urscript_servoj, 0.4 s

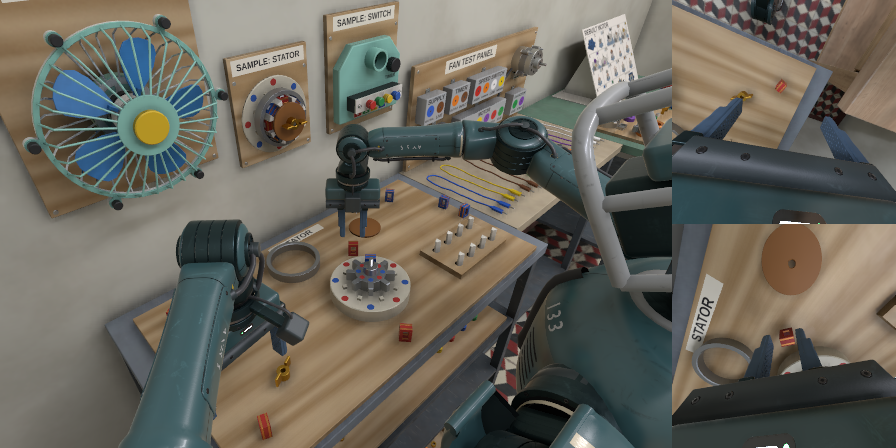R joints 105 8 -109 54 -68 86 -94, 584 -68 68, -1 0 -100, -70 -72 0, 32. L joints 146 68 -127 114 -66 97 -131, 369 330 158, -1 0 -100, -14 99 0, 110. Torso joints 294. Base. Camera 39 463 642, 60 -54 -59, -67 -74 -1
servoj([1.8300, 0.1480, -1.9020, 0.9439, -1.1883, 1.4986, -1.6341]) # right
rq_move(180) # right
servoj([2.5445, 1.1868, -2.2177, 1.9859, -1.1580, 1.6995, -2.2845]) # left
rq_move(0) # left
set_torso([0.294])
set_base([0.000, 0.000, 0.0000])

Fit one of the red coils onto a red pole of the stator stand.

servoj([1.8066, 0.1575, -1.9088, 0.9691, -1.2041, 1.4681, -1.6347]) # right
set_base([0.000, 0.000, -0.0001])
